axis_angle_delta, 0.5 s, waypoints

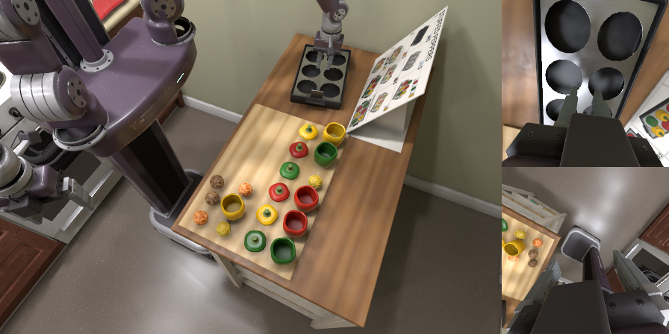R 158 -359 316, 0 -1 -100, -74 -67 0, 94. L 437 527 82, -1 3 -100, 99 17 0, 28. Base. Camera 628 -365 846, -27 42 -86, 89 45 -6

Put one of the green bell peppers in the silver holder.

right position: 0.0 -0.1 0.0; rotation: 0.92 -0.38 0.02 0.1
left position: 1.7 -8.7 5.5; rotation: 0.08 -0.14 -0.99 18.5; gripper: 6.8
base: 0.0 0.0 0.0
